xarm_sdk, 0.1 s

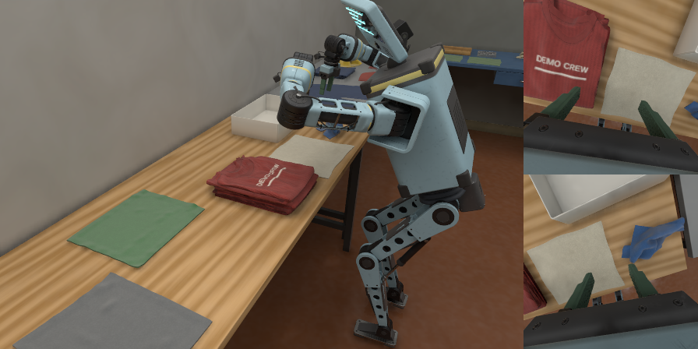R 447 -207 252, 13 0 -99, -14 -99 -1, 62. L 454 163 251, 15 0 -99, 4 -100 1, 104. Base. Camera -132 1591 813, 40 -79 -47, -89 -45 0
right.set_servo_cartesian([446.5, -207.1, 252.3, -179.2, -7.4, -7.9])
right.set_gripper_position(478)
left.set_servo_cartesian([453.9, 162.9, 250.6, 179.4, -8.5, 2.3])
left.set_gripper_position(803)
base.move(0.0, 0.0, 0.0)

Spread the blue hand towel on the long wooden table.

right.set_servo_cartesian([446.0, -207.1, 252.5, -179.2, -7.4, -7.9])
left.set_servo_cartesian([453.4, 162.9, 250.7, 179.4, -8.5, 2.3])
base.move(-3.4, -32.0, -0.1)
